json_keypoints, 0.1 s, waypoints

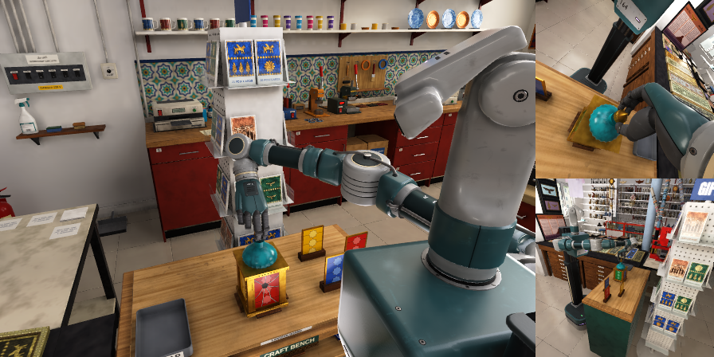R 482 184 1033, 0 0 -100, -100 -7 0, 20, tips 14 27 124, 25 63 125, 7 61 125, -10 43 56, -22 42 51. Base. Camera -198 266 1482, 91 -15 -40, -17 -99 -2
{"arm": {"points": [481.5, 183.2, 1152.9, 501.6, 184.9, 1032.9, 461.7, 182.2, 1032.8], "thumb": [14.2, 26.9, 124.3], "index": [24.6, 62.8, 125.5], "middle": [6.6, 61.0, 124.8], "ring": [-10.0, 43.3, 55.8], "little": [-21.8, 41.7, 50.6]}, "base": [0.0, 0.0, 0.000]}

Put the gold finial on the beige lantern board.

{"arm": {"points": [481.7, 183.3, 1151.9, 494.1, 184.4, 1031.9, 469.2, 182.7, 1031.9], "thumb": [17.1, 42.7, 120.3], "index": [22.4, 52.8, 122.1], "middle": [6.4, 57.1, 122.8], "ring": [-10.2, 43.6, 55.6], "little": [-21.4, 41.7, 50.6]}, "base": [0.1, -0.5, 0.000]}
